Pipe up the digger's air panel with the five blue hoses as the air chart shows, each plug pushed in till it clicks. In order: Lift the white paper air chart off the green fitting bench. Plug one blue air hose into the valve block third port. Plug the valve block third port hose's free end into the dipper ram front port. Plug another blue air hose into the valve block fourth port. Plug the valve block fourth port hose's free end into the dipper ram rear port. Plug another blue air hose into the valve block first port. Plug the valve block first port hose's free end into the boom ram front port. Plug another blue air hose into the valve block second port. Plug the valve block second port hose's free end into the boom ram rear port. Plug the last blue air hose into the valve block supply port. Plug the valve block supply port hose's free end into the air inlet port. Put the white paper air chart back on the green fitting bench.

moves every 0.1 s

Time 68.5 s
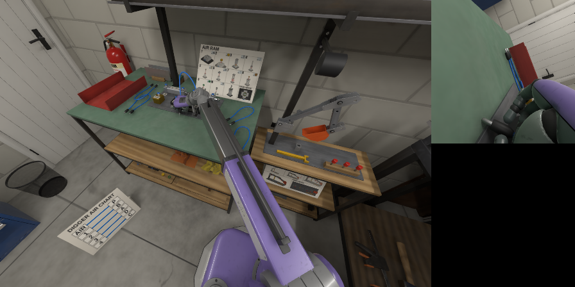C550 R448643429481587546403477504003t517532604i518564604m507536586r491531578l482532570e494606385 E520550

Ri500496500
Rt500501500i500496499
Rt500502500i501495499
Rt500499500i500499500
Rt501508496i502492495m500500498r500499497l501500499
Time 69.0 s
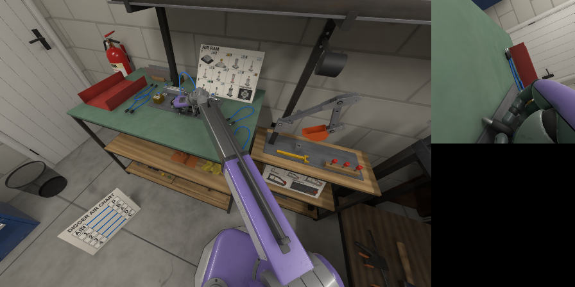C550 R448643429481587546403477504000t517533604i519560604m507536586r491531578l482532570e494606385 E520550

Rt502516491i503485490m500498496r500499496l502499496
Rt503521488i504481486m500498496r500499496
Rt503520488m500498496r500499496l502499496
Rm500498496r500499496l501500496
Rt503520487m500499496r500499496l501499496
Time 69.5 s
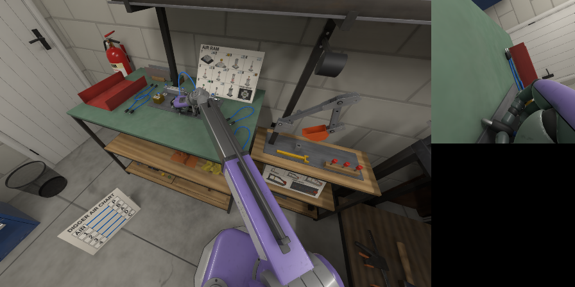C550 R448643429481587545403477504000t517536604i519557603m507533581r491530574l483531564e494606385 E520550

Rm500499496r500499496l501500496
Rm500499496r500499496l501500496
Rm500499496r500499496
R501497500i504482486m500499496r500499496l500500498
R501494500m500500496r500500496l500500498
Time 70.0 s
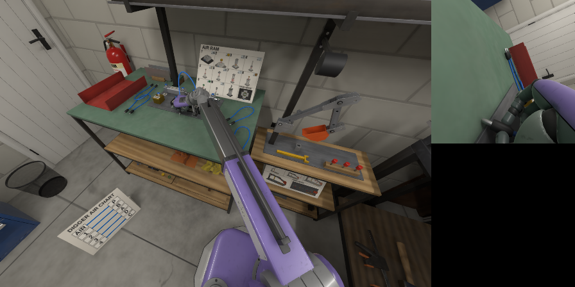C550 R448642429481587545403477504000t517536604i519558603m507532574r492528568l484531558e494606385 E520550

R501488497
R501479493501501499500
R501471487503503498500m500500498r500500497
R501465480504504496500
R502459474506505495500
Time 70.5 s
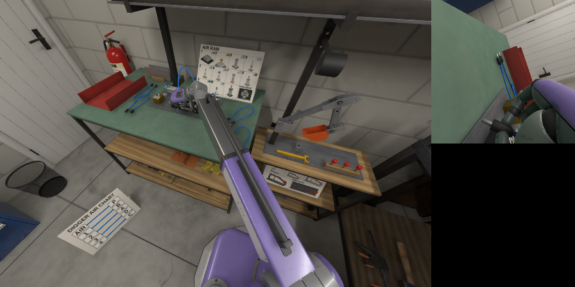C550 R448629423487586550402481508000t517536604i519558603m507532571r492528565l483531556e493595378 E520550

R505459472507507495500
R509461475508508495500
R516466485510509494500
R524472497512510493500
R532478509514511491500
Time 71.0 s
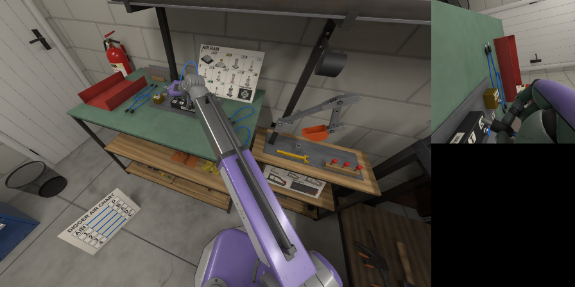C551 R456609421505575566403489520000t517536604i519558603m507532570r492528565l483531556e492579364 E520550

R537481518515511491500
R539483523516510491500
R539486526515509491500
R536493530513508492500
R533501534511506493500
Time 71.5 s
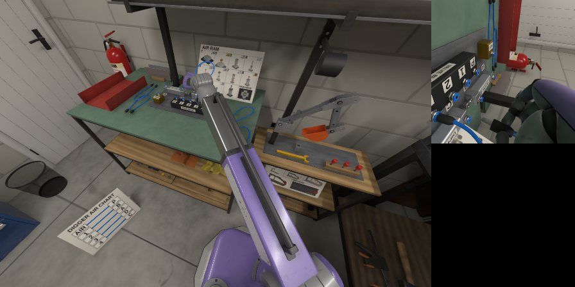C551 R477602436527554580406496534000t517536604i519558603m507532570r492528565l483531556e499579365 E520550

R530509539510504494500
R529515541508503495500
R529518542507503496500
R529520540507503496500
R527520535506503496500
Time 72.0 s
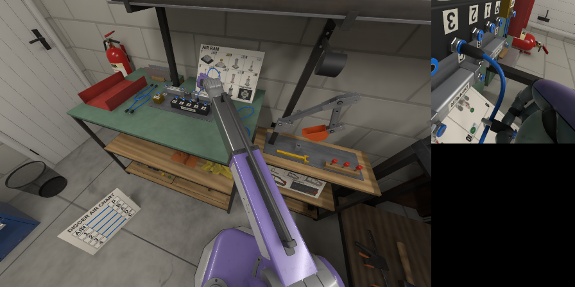C550 R494612452536540584408499540000t517536604i519558603m507532570r492528565l483531556e508591375 E520550

R521520527505502497500
R515519518503501498500
R509515511502501499500
R505510506
R503506502
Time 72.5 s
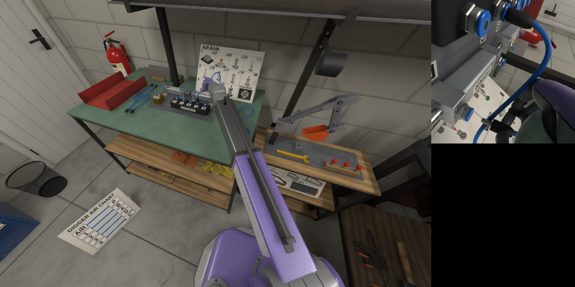C550 R499620460539536585409500542000t517536604i519558603m507532570r492528565l483531556e512601383 E520550

hold
hold
hold
R501502500499500501500
R501505500497500502500
R501507499
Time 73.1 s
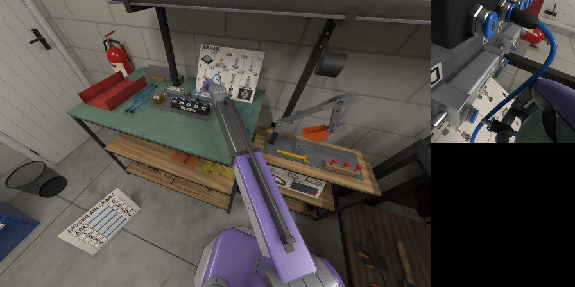C550 R500622460538538584409500542000t517536604i519558603m507532570r492528565l483531556e513602384 E520550

R501507499499500501500
R501505499
R501504499
hold
hold
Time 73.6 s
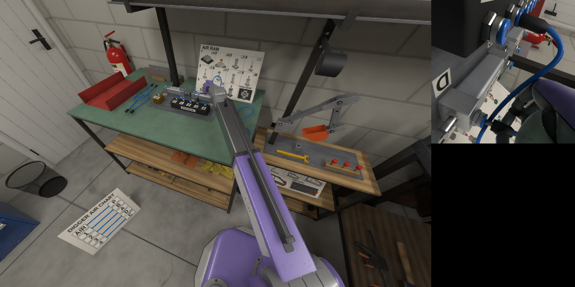C551 R498623466537540584409499541000t516536604i519558603m507532570r492528565l483531556e512602389 E520550

hold
R501502500
R502504500
R502506500
R502506500
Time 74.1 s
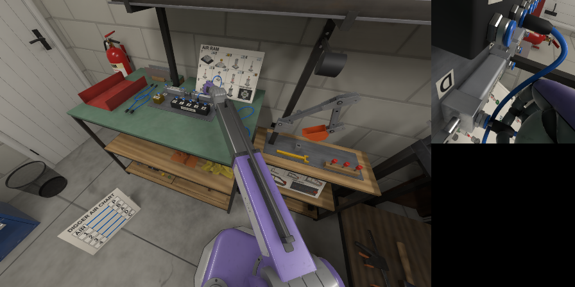C551 R498624466537540584409499541000t516536604i519558603m507532570r492528565l483531556e512603389 E520550

R502507500
R502508500
R502509501
R501510501
R501511501
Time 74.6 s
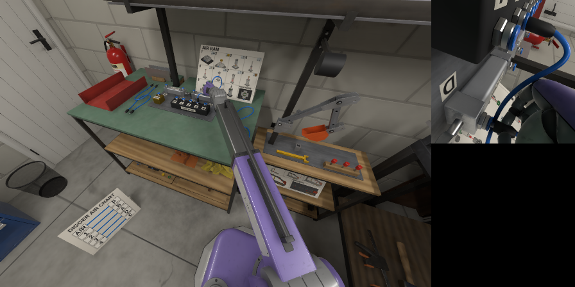C550 R498625466537540584409498541000t514537604i519558603m507532570r492528565l483531556e512605390 E520550

R502511502
R502508502
R502506501
R502503501
R501500501
R501498501
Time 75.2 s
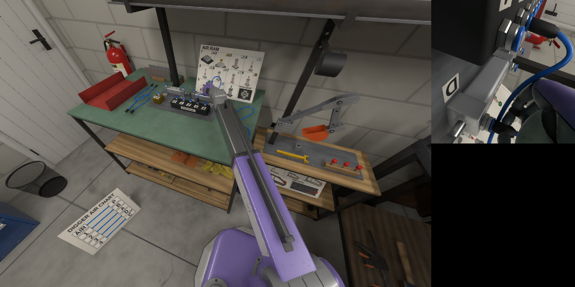C550 R498626466537540584409499541000t515537604i519558603m507532570r492528565l483531556e512605390 E520550

R501497501
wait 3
R501497500
hold
hold
R501499499500500500500
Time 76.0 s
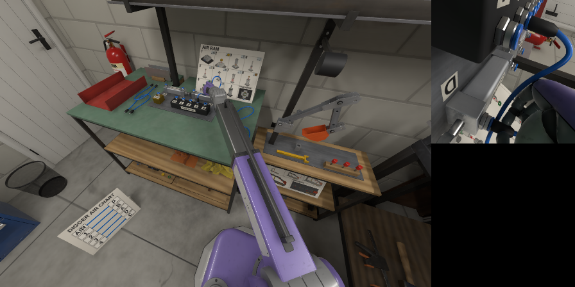C550 R500627460538540583409499542000t516536604i519558603m507532570r492528565l483531556e513606384 E520550

hold
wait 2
Rt502512493i502489493
Rt500502499i500498499r500500499
Rt500499500i499500500r500500501
Ri499500500r499500500
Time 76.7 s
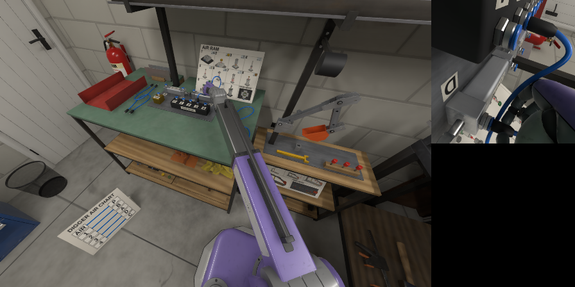C550 R500627460538541583409499542000t516536605i519559604m507532570r492528565l483531556e513606384 E520550

Rt500499500i500500499r500500499
Rt500499500r500500499
Rt500496499i499503500
Rt500492499i498508502m500501507r500500503l500500506
Rt501492499i498509502m500502509l499500505
Rt502497499i499505501m500501506r500502507l499501509
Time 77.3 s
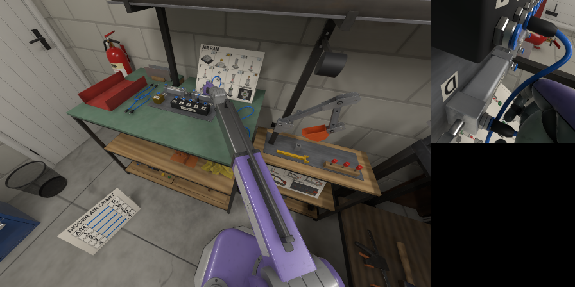C550 R500627460538541583409499542009t516526604i517568605m507533577r492528569l482530561e513606384 E520550

Rt502500500m499503509r500502506l500501505
Ri500499500
Rm500502507r500501503l500501502
Rm500501503r499501503l500501506
Rm500501502r499501503
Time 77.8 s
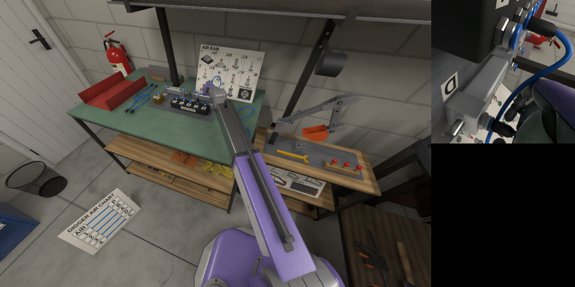C550 R500627460538541583409499542010t518527604i517568605m506536586r491531577l482532568e513606384 E520550

Rl500501502
Rl500501501
hold
R500498499
R499497497l500500501
R498496494501500500500
R496494490
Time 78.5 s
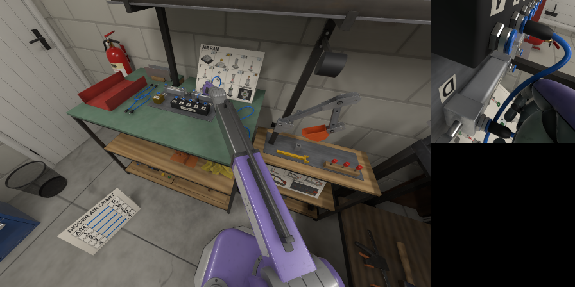C550 R499626459538540583409499542010t518527604i517568605m506536587r491531579l482532570e512606383 E520550

R493492485
R490489481
R487486478
R482483477
R478480475
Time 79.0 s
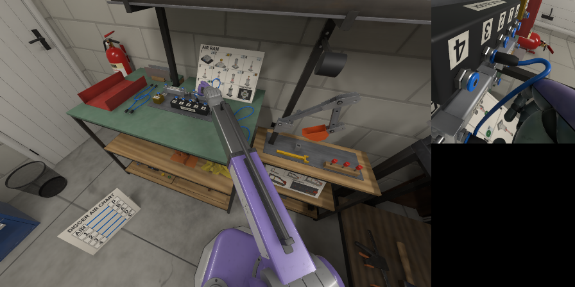C550 R492620448537540584409499541010t518527604i517568605m506536587r491531579l482532570e507601374 E520550

R477478475
R478478477
R481479480
R486483484
R490489489
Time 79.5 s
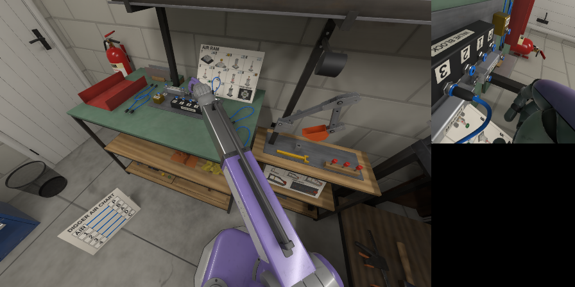C551 R480609443537540584409499541010t518527604i517568605m506536587r491531579l482532570e498591369 E520550

R495493494
R498496497
hold
hold
R506502497498501502500
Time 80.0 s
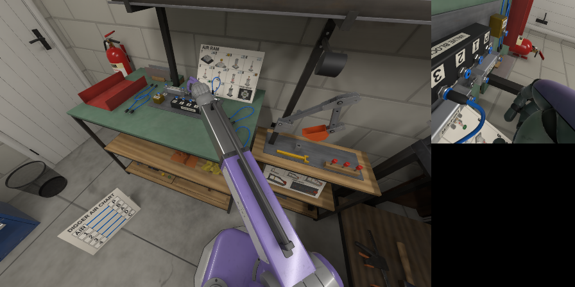C550 R481609437538540583409499542010t518527604i517568605m506536587r491531579l482532570e497591362 E520550

R512505493495503504500
R522508487490505507500
R530512482485507510500
R536515475480509514500
R539517469478510516500
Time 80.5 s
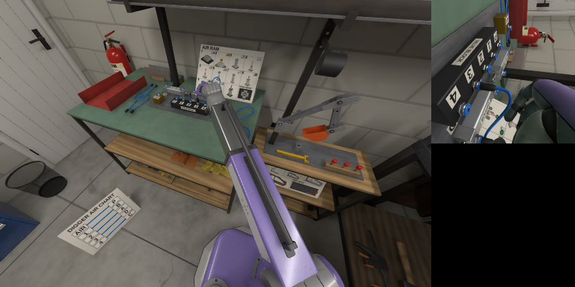C550 R495617427537567565416495554010t518527604i517568605m506536587r491531579l482532570e507589359 E520550

R540517465476511517500
R539517466475510517500
R540517473474510518500
R543517483474509519500
R549517494473508520500
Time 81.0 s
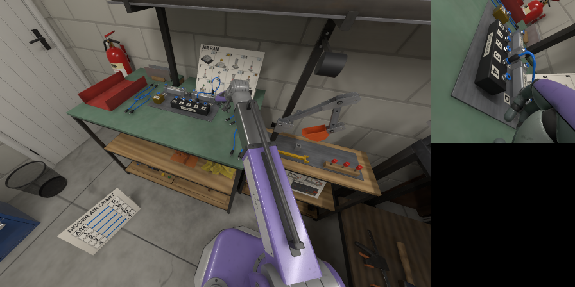C551 R515627417516596521428497569010t518527604i517568605m506536587r491531579l482532570e530585364 E520550

R553516502474507521500
R551512504477506521500
R545508503481505519500
R533504502487503513500
R521501501492501508500
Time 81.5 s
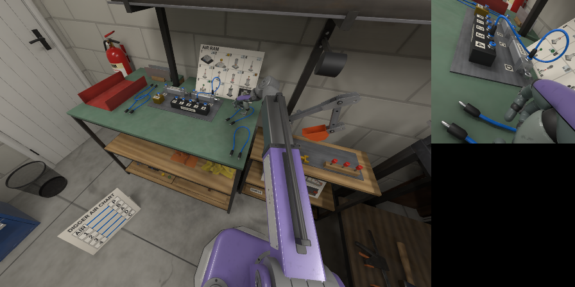C550 R537634412485598488435500576010t518527604i517568605m506536587r491531579l482532570e562591374 E520550

R510499500496501504500
R504499499
R501499499500500500500
hold
R500499499
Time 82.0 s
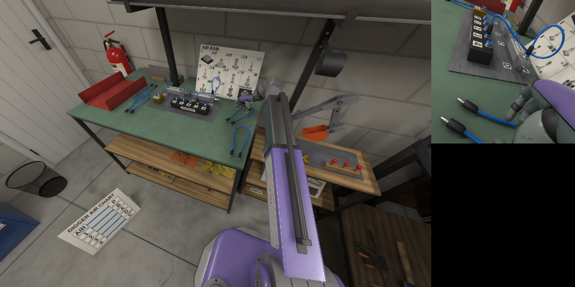C550 R539634412482597485435500576010t518527604i517568605m506536587r491531579l482532570e566591376 E520550

R498501496
R494503493
R489507489502501499500
R486511485503502499500
R484514483502502499500
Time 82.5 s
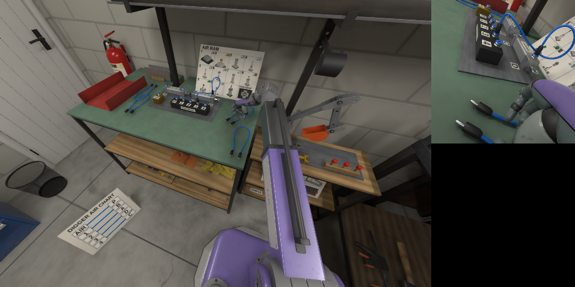C550 R533639407483598488437499578010t518527604i517568605m506536587r491531579l482532570e561595370 E520550

R485514485502502500500
R489513489502501500500
R494512493
R497511496
R499510498
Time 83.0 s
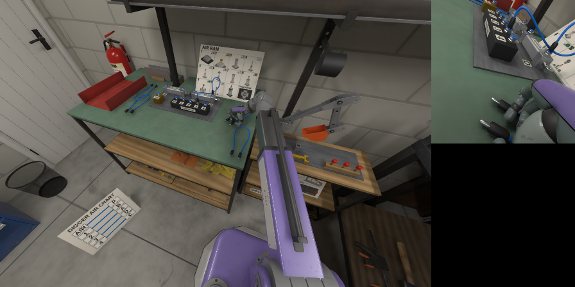C550 R529646403483598490438498578010t518527604i517568605m506536587r491531579l482532570e556601364 E520550

R500507499
R501503500
R501502500t500501500
hold
R500501499t499501500
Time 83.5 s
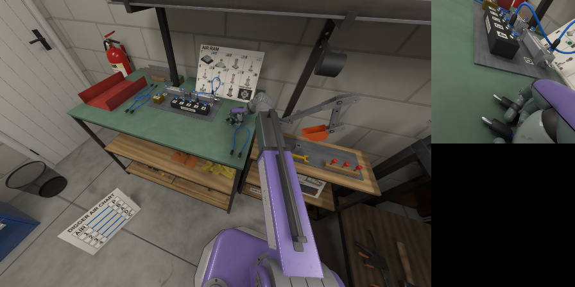C551 R528646409484598489437498578010t518527604i518568605m506536587r491531579l482532570e555601370 E520550

hold
hold
Rt499501500
Rt499502500i500498500
Rt500505500i501495500
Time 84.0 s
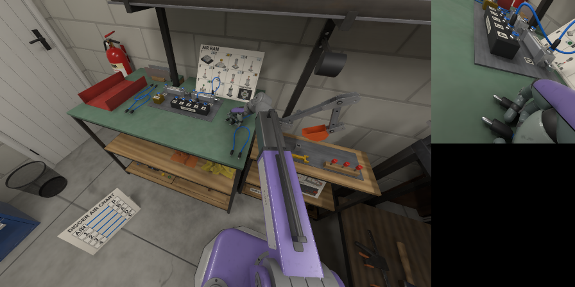C551 R528645409484598489437498578009t518527604i518567605m506536587r491531579l482532570e555601370 E520550

R501500500
Ri501495499
Ri500495499
Rt499502500i500495499
R500500499t500502500i501495499
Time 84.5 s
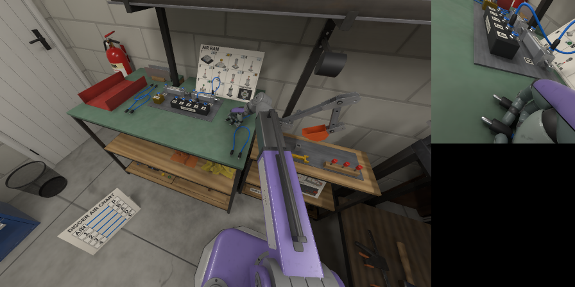C550 R529647404484598490438498578000t518533604i519559604m506536587r491531579l482532570e556603364 E520550

Ri500499500
Rt501507497i502493495m500499498r500499497l501500499
Rt501514493i503486490m500498496r501499496l501499496
Rt502518490i504482486m500498496r501499496l502499496
Rm500498496r500499496l502499496
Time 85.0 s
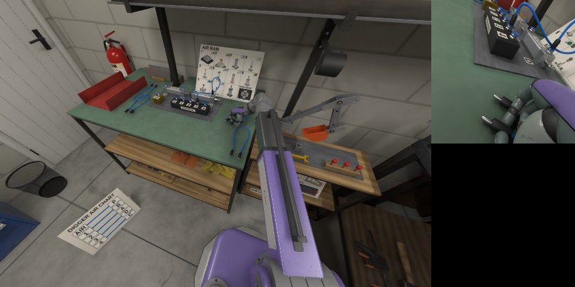C550 R529647404483598490438498578000t518535603i519557603m506534583r492530575l483531566e556603364 E520550

Rt502519488i504482487m500498496r500499496l501500496
R501500499m500499496r500499496l501499496
Rt502519487m500499496r500499496l501499496
Rm500499496r500499496l501500496
R501499499m500499496r500499496l500500497
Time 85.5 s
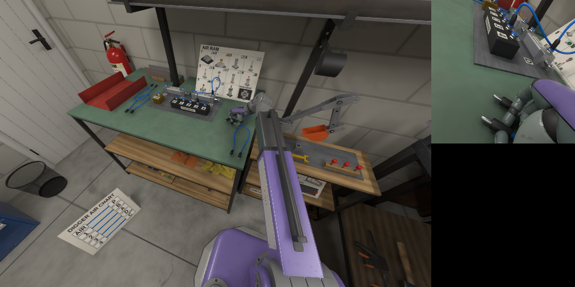C551 R528646409484598490437498578000t518536604i519557603m506532577r492529569l484531559e555601370 E520550

R501497499m500499496r500499496l500500498
R500494499m500499496r500500496l500500498
R501488499501500500500
R501481499502499499500t502519486m500500497r500500497
R502474499504497497500
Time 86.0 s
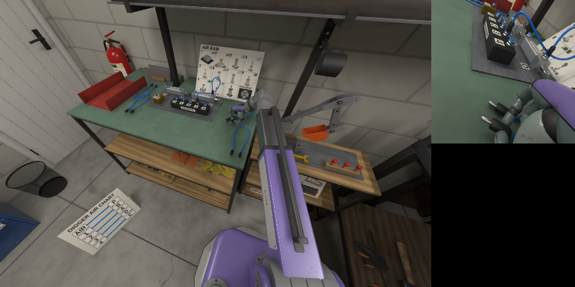C550 R529641403485599492437497578000t518536605i519557603m507532571r492528565l483531557e556599364 E520550

R503467499506495496500
R505460497509492494500
R506454497512490492500
R506450496515488490500
R507448495516486489500
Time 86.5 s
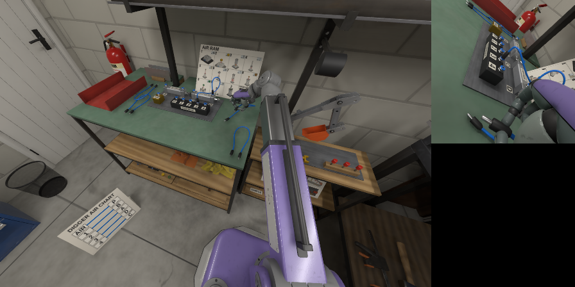C550 R532618403499599512423492564000t518536605i519557603m507532571r492528565l483531556e556581359 E520550

R509446493518485487500
R509446492519485486500
R509446490520484485500
R509447489519485484500t502519485i504482488m500501499r500501498
R509447488519486484500
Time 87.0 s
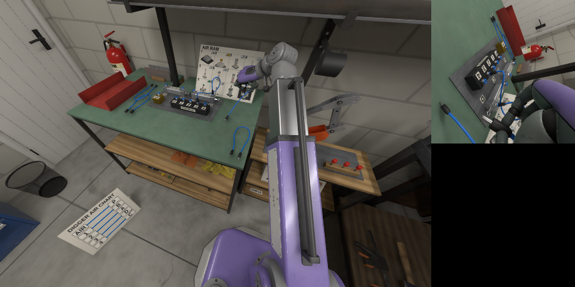C550 R537589400518586548407498537000t518536604i519557604m507532570r492528565l483531556e555558348 E520550

R508448486518486484500
R507450485517487484500
R507453485517488484500
R506459486515490486500
R506464487512492488500
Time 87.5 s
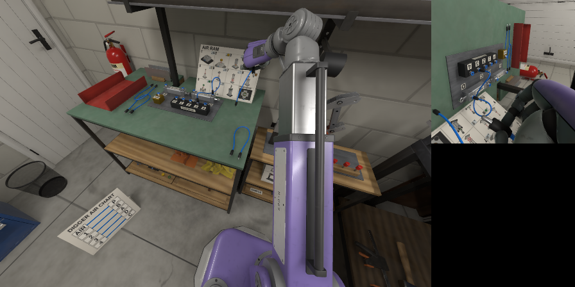C551 R540561399524561575403518517000t518536604i519558604m507533570r492529565l483531556e554539340 E520550

R505471489510494490500
R504478491508495492500t502517486i504484489
R503485494505497495500t501515488i503485491r500500498
R502490496503498497500t501511491i502489494m500499499r500500497l500500499
Rt501508493i502491496m500500499
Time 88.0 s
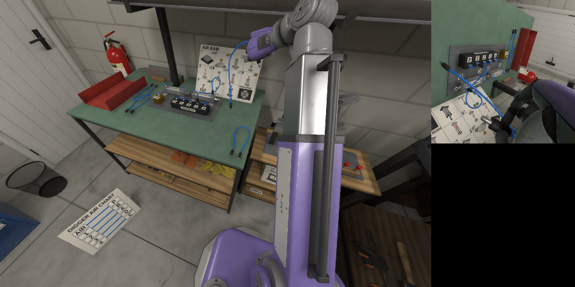C551 R541552396525550583405527513000t518536604i520558605m507532569r492529563l483531555e554533334 E520550

Rr499500498l500500501
Ri500490494
hold
hold
hold
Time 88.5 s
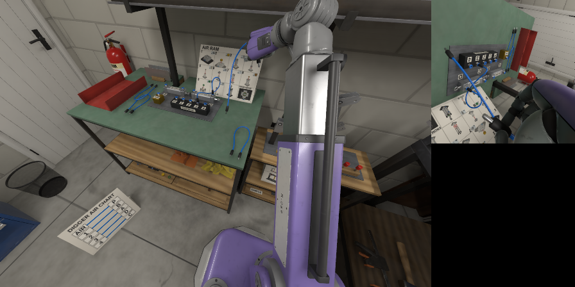C551 R541552396525550583405527513000t518536604i519559605m507532569r492528563l483531556e554533334 E520550

B500502500
B498508500
B495517500
B493526500
B492535500
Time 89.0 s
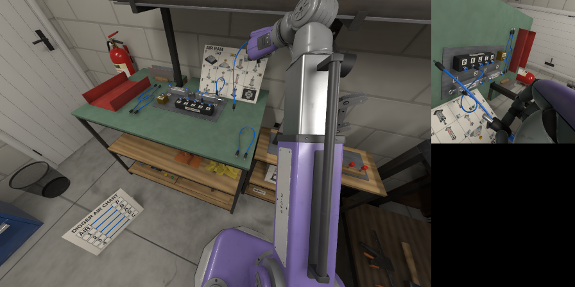C551 R541553396526550583405527513000t518536604i519559605m507532569r492528563l483531556e555534334 E520550

B490543500
B487549500
B486554500
B485559500
B484562500
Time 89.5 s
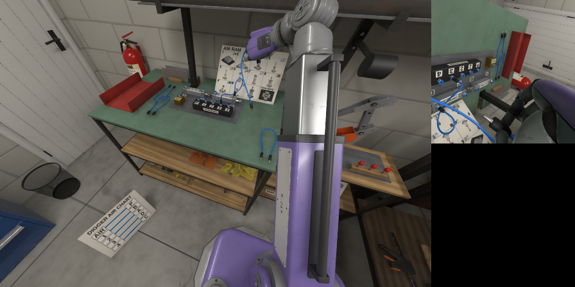C550 R541551396526550583405527513000t518536604i519559605m507532569r492528563l483531556e557532333 E520550

B484562500
B485562500
B485560500
R501499499 B486556500
B487551500
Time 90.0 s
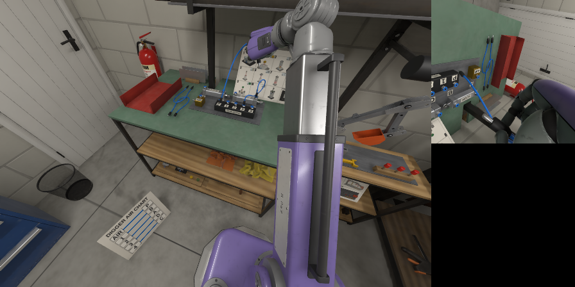C551 R533552395525550583405527513000t518536604i519559605m507532569r492528563l483531556e549533333 E520550

B489545500
B491538500
B493530499
B495520500
B497511500
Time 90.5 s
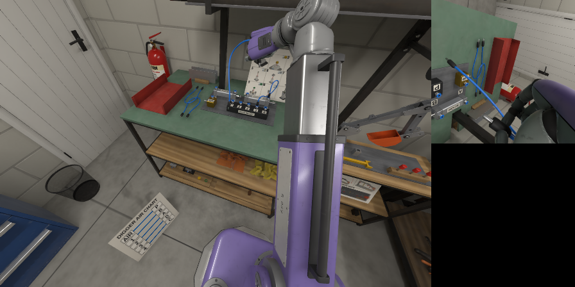C550 R540548399523550584404527510000t518536604i519559605m507532569r492528563l483531556e556529338 E520550

hold
hold
hold
hold
hold
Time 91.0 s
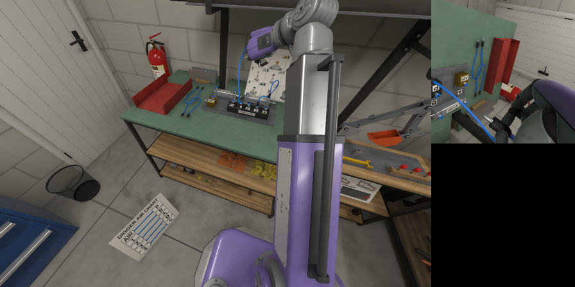C550 R538554396524550583404527512000t518536604i519559605m507532569r492528563l483531556e552535334 E520550

hold
hold
hold
hold
hold
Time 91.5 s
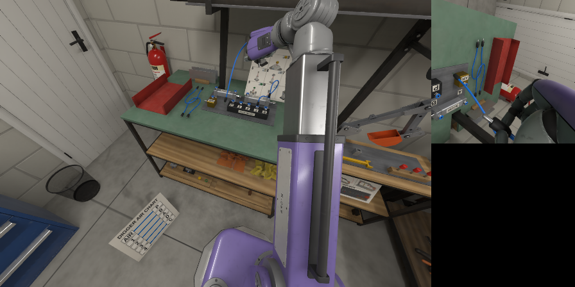C550 R538554396524550583404527512000t518536604i519559605m507532569r492528563l483531556e552535334 E520550

hold
hold
hold
hold
hold
